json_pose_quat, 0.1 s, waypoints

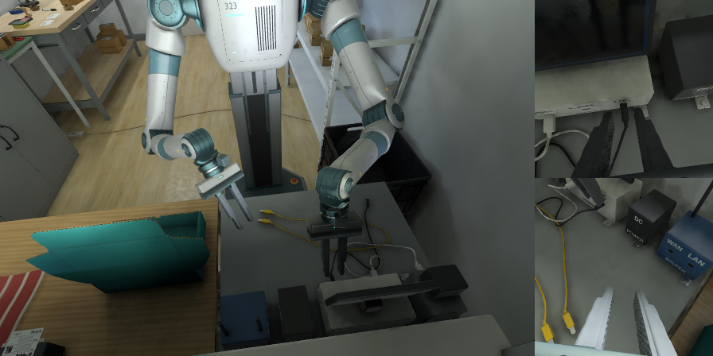R 584 -101 132, 53 36 -76, 56 -83 0, 28. L 745 128 83, 44 -1 -90, -2 -100 0, 28. Base. Camera 1012 -55 788, -67 5 -74, 13 99 -5
{"right": {"position": [0.584, -0.101, 0.132], "rotation": [0.102, -0.898, -0.274, -0.328], "gripper": 0.028}, "left": {"position": [0.745, 0.128, 0.083], "rotation": [0.004, 0.974, -0.010, 0.227], "gripper": 0.028}, "base": [0.000, 0.000, 0.000]}

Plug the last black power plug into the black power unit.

{"right": {"position": [0.583, -0.100, 0.132]}, "left": {"position": [0.719, 0.136, 0.118], "rotation": [0.020, 0.971, -0.084, 0.222]}}
